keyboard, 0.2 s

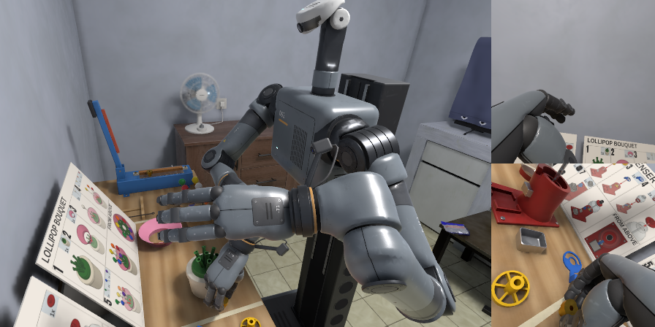R -22 587 477, -9 99 10, -62 2 -78, 17, tips 16 29 123, 25 63 125, 6 61 124, -13 40 59. L -52 241 351, -65 52 55, 75 33 57, 96, tips 17 13 122, 29 -106 123, 6 -107 125, -18 -107 121. Base. Camera 1415, 2 42 91, 100 -5 0

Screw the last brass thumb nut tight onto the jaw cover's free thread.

R> r1 x15 ring 0 1 0
